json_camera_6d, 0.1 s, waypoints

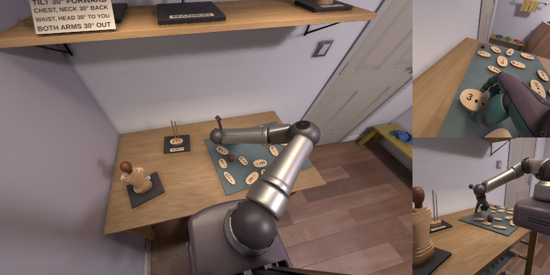R 147 5 954, -8 20 98, 98 -14 11, 28, tips 15 17 124, 15 76 125, 6 44 64, -10 41 57, -21 40 52. Base. Camera 805, 0 -62 -79
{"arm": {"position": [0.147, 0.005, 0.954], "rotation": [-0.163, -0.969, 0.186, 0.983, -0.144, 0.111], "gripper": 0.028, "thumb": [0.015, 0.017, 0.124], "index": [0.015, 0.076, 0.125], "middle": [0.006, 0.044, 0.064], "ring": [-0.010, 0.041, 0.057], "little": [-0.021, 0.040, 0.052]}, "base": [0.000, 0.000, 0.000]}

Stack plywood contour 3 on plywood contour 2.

{"arm": {"position": [0.147, 0.005, 0.954], "rotation": [-0.170, -0.968, 0.185, 0.982, -0.151, 0.113], "gripper": 0.013, "thumb": [0.016, 0.035, 0.121], "index": [0.017, 0.058, 0.122], "middle": [0.006, 0.044, 0.063], "ring": [-0.010, 0.041, 0.057], "little": [-0.021, 0.040, 0.052]}, "base": [0.000, 0.000, 0.000]}
